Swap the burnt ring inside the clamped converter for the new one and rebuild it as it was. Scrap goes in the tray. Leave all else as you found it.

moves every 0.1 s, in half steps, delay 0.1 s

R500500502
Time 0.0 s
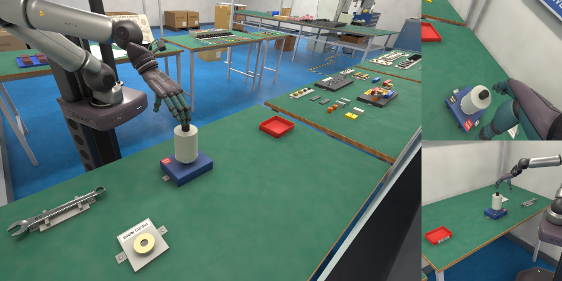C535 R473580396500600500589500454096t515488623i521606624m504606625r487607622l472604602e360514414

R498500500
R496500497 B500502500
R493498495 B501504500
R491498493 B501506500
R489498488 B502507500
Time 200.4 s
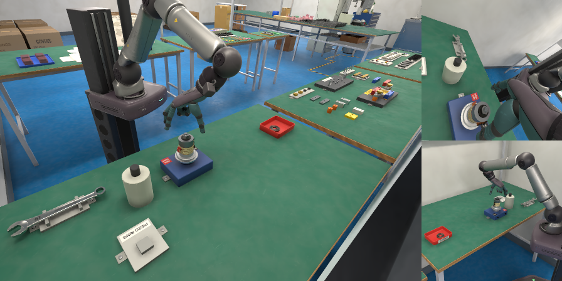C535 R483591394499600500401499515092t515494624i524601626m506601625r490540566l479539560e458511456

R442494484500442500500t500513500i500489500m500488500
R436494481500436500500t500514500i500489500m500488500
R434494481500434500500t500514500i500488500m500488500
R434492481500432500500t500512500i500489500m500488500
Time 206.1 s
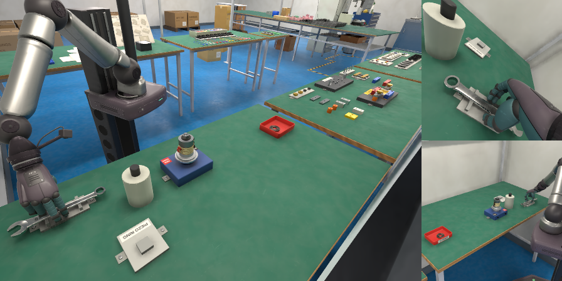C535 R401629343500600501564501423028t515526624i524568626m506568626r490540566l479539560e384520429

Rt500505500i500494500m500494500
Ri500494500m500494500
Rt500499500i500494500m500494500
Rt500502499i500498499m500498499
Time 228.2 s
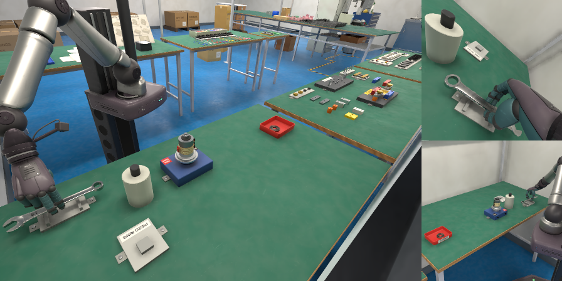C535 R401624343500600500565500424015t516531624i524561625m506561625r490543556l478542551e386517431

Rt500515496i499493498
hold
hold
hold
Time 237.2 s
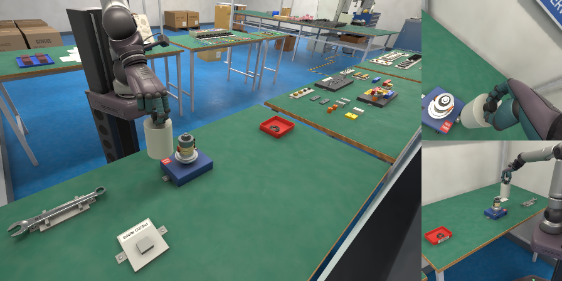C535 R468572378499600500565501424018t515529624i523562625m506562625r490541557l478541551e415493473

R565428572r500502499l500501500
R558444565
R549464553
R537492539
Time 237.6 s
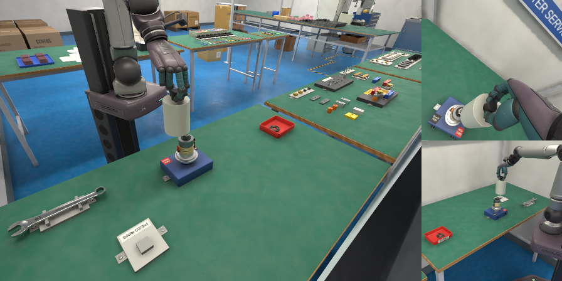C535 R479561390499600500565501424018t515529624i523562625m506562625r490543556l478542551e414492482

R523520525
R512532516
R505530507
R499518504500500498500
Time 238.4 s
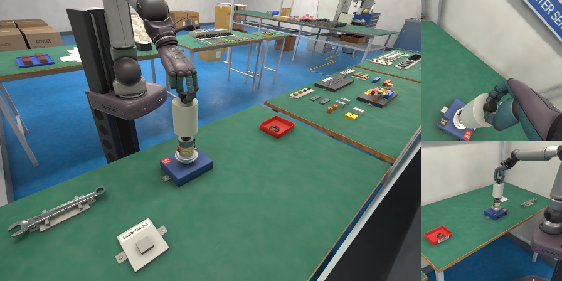C535 R484565395500600500565500424018t515529624i523562625m506562625r490543556l478542551e413492483

hold
R498498500
R496498499
hold
R496498499
hold
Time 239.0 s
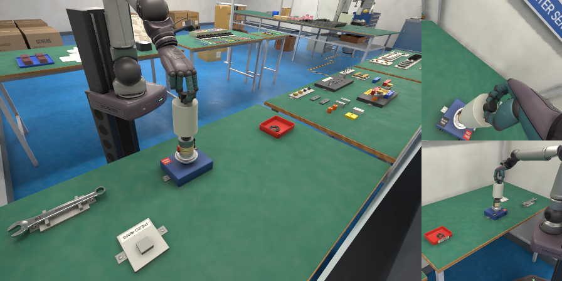C535 R484565395500600500565500424018t515529624i523562625m506562625r490543556l478542551e414492483

hold
R498510500
R498524500
R498538500
R498550502
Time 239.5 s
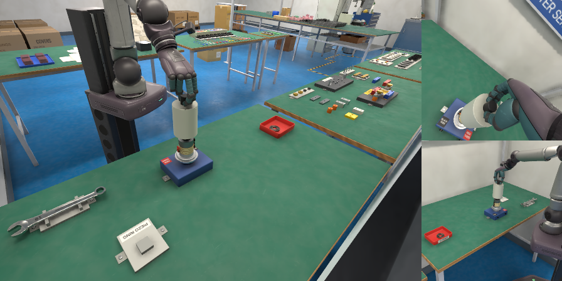C535 R484568394500600500565500424018t515529624i523562625m506562625r490543556l478542551e414492483

R498564502498500500500
R498574502
R498574500
R498564500
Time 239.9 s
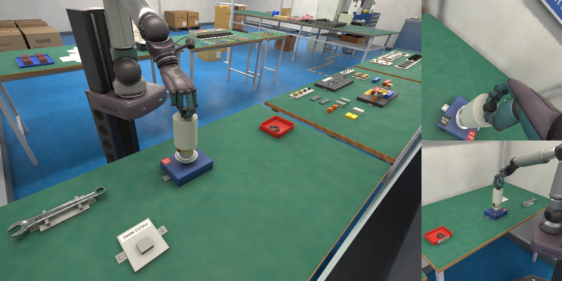C535 R484579394500600500565500424018t515529624i523562625m506562625r490543556l478542551e415492479

R498548502
R498532502
R498522502
R498516500
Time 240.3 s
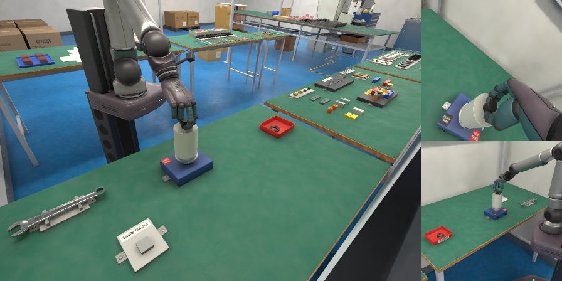C535 R484588394500600499565500424018t515529624i523562625m506562625r490543556l478542551e417493475

R498516502
R498514502
R498514502
R498520500
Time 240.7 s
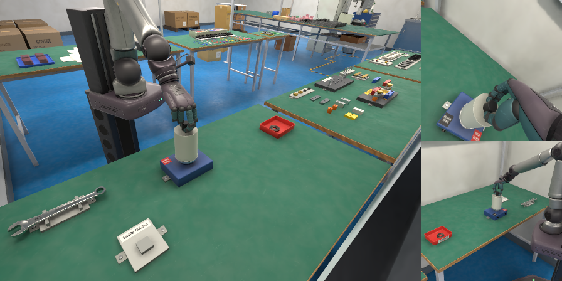C535 R484590394500600499565499424018t515529624i524562625m506562625r490543556l478542551e418493474

R498526500
R498530500
hold
hold
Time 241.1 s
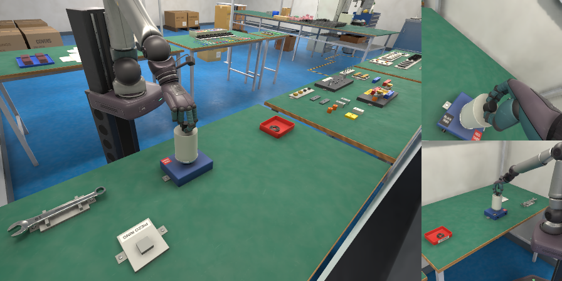C535 R484590395500600499565499424018t515529624i524562625m506561625r490543556l478542551e418493473

R496520499
R496512499
R496504499
R496498499
R496494499
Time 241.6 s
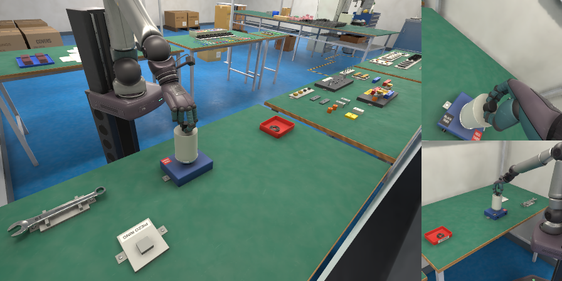C535 R484590395500600500565500424018t515529624i524562625m506561625r490543556l478542551e418493474

R498492500
hold
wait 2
R498494500t501512497i499494498m500494498
Rt500501500i500499500m500499500
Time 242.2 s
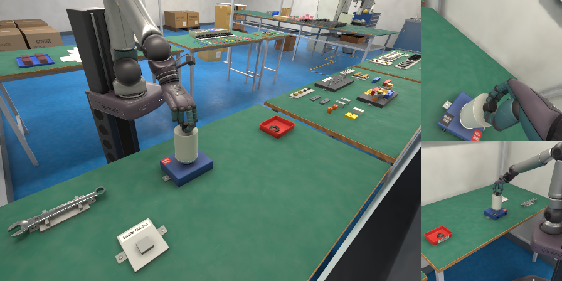C535 R484590395500600500565500424018t516529624i524562625m506561625r490543556l478542551e418493474

Rt500498500i500502500m500502500
Rt500497500i500504500m500504500
Rt500491500i500511500m500513500r500499502l500499501
Rt500487500i500514500m500515500r500496504l501498505
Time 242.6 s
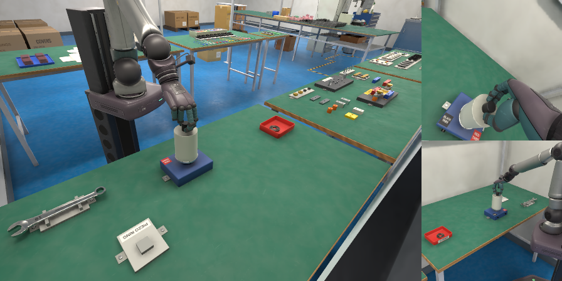C535 R484589394500600499565499424025t515525624i524565625m506564625r490543556l478542551e418493474

Rt500492500i500510500m500511500r500499505l500499503
Rr500499503l501498504
Rr500501504l501498503
hold
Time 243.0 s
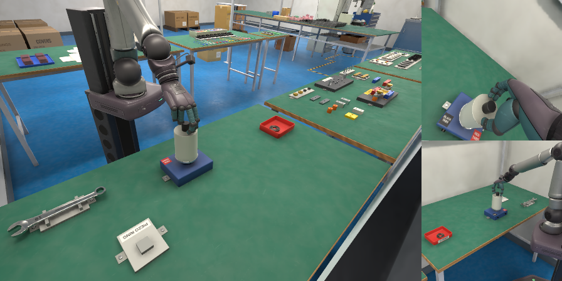C535 R484589394500600499565500424047t515516624i524577625m506578626r490541561l478539556e418493474

R498488502r500501503l500500502
R498468502r500500502
R497442504l500500501
R495424505r500499501l500500501
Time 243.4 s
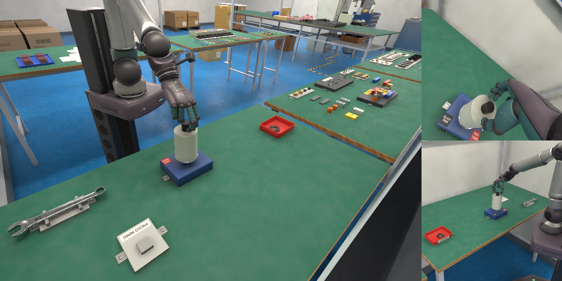C535 R484586395500600499565500424047t515516624i524577625m506578626r490541564l478539558e417493475

R488412514r500499501
R476408529
R466414538r500500501
R464428539r500500501
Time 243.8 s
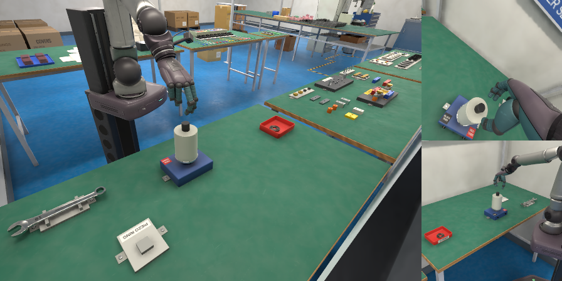C535 R482572397500600499565499424047t515516624i524577625m506578626r490540565l478539559e413492483

R471448532
R481466524
R488482512
hold
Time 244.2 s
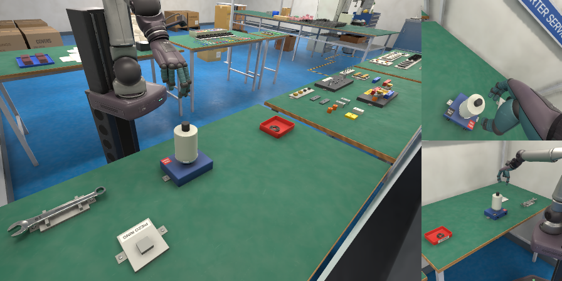C535 R477563403500600499565499424047t515516624i524577625m506578626r490540566l478539559e409492493

hold
R498498500
hold
hold
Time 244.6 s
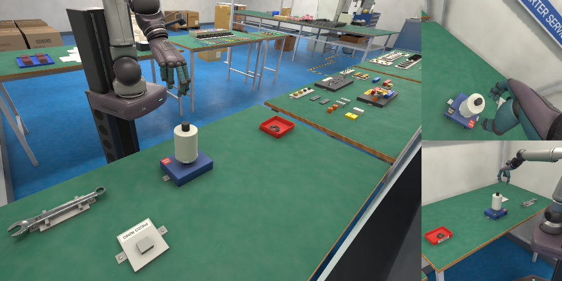C535 R477563403500600499565500424047t515516624i524577625m506578626r490540566l478539559e409492494

hold
hold
hold
hold
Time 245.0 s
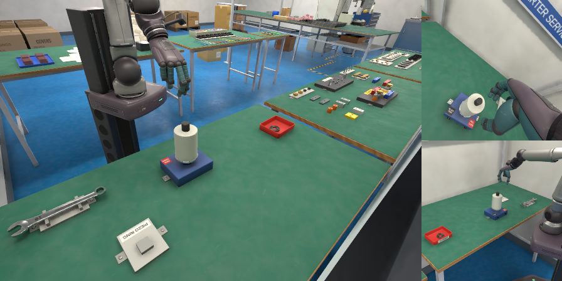C535 R477563403500600499565500424047t515516624i524577625m506578626r490540566l478539559e409492494

done
